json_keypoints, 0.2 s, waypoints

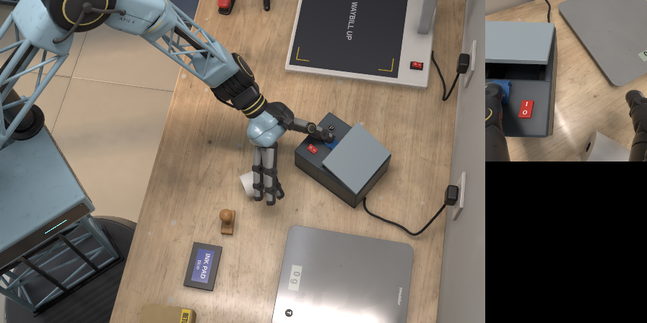R 291 687 116, 70 20 -69, 26 -97 -2, 152, tips 0 -94 175, 30 125 157, 0 90 178, -30 125 157. Camera 831 320 1582, -39 16 -91, 55 83 -9
{"arm": {"points": [207.7, 663.6, 198.6, 269.1, 770.3, 117.0, 313.4, 603.9, 114.3], "thumb": [0.0, -94.0, 175.4], "index": [30.3, 124.9, 156.6], "middle": [0.0, 90.2, 178.2], "ring": [-30.3, 124.9, 156.6]}}

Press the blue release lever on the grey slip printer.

{"arm": {"points": [207.6, 666.0, 195.3, 269.3, 770.6, 111.2, 313.5, 604.1, 113.0], "thumb": [0.0, -92.3, 176.1], "index": [30.3, 125.0, 156.5], "middle": [0.0, 90.1, 178.2], "ring": [-30.3, 125.0, 156.5]}}
